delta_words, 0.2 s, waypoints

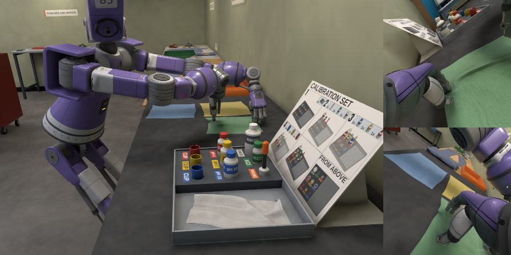R 88 426 1269, -1 100 1, 1 -1 100, 65, tips 15 7 124, 21 87 125, 4 87 126, -13 88 122. L 282 464 1274, 0 100 0, -11 0 99, 15, tips 15 -32 125, 21 -62 126, 4 -62 125, -13 -62 121. Base. Camera 480, -1 36 93, 100 3 0

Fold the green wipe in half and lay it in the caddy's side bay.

R right 1 away 1 open 1t500500500i500500500m500500500r500501500 L right 0 close 15t500492500i500510499m500507500r500507500 B500500500
